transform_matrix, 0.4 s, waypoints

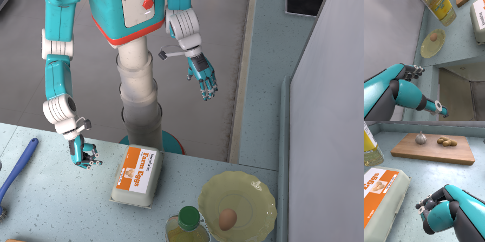R 295 -265 862, 46 58 -67, 52 -79 -33, 0, tips 14 29 53, 12 30 82, 4 29 49, -6 26 44, -15 26 40. L 298 30 964, 0 0 -100, -100 0 0, 63, tips 10 8 81, 14 -69 82, 3 -70 83, -8 -70 80, -19 -69 68. Camera 730 -324 1626, -46 33 -83, 56 83 2
right matrix: 0.723 0.515 0.460 0.295 0.196 -0.792 0.579 -0.265 0.662 -0.328 -0.674 0.862; gripper: 0.000; thumb: 0.014 0.029 0.053; index: 0.012 0.030 0.082; middle: 0.004 0.029 0.049; ring: -0.006 0.026 0.044; little: -0.015 0.026 0.040
left matrix: 0.001 -1.000 -0.003 0.298 -1.000 -0.001 0.003 0.030 -0.003 0.003 -1.000 0.964; gripper: 0.063; thumb: 0.010 0.008 0.081; index: 0.014 -0.069 0.082; middle: 0.003 -0.070 0.083; ring: -0.008 -0.070 0.080; little: -0.019 -0.069 0.068

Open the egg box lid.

right matrix: 0.727 0.398 0.559 0.303 0.006 -0.818 0.575 -0.261 0.686 -0.415 -0.597 0.849; thumb: 0.013 0.030 0.053; index: 0.011 0.032 0.082; ring: -0.007 0.027 0.044; little: -0.014 0.026 0.039
left matrix: 0.001 -1.000 -0.002 0.298 -1.000 -0.001 0.002 0.030 -0.002 0.002 -1.000 0.964
